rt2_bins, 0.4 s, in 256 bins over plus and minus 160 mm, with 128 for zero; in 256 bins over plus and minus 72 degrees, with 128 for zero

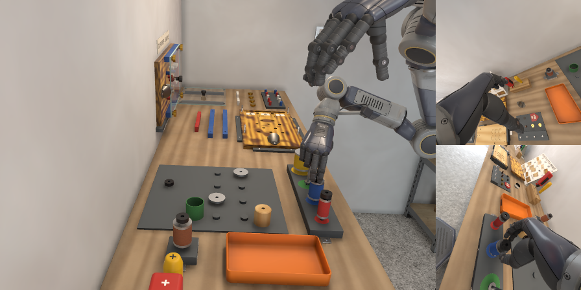R 325 -210 104, 0 0 -100, 62 78 0, 35, tips 15 22 125, 24 71 125, 6 71 125, -10 40 66, -21 39 60. L 506 106 459, 0 0 -100, -100 0 0, 96, tips 15 12 123, 21 -106 124, 4 -106 125, -13 -107 122, -28 -104 102. Base. Camera 821 569 574, -24 -88 -41, -97 24 4

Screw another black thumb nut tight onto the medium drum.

0 128 128 127 128 128 128 236 129 138 127 127 122 128 128 122 127 128 128 128 128 128 127 128 128 128 128 128 128 0 128 128 128 128 128 128 128 128 128 128 128 128 128 128 128 128 128 128
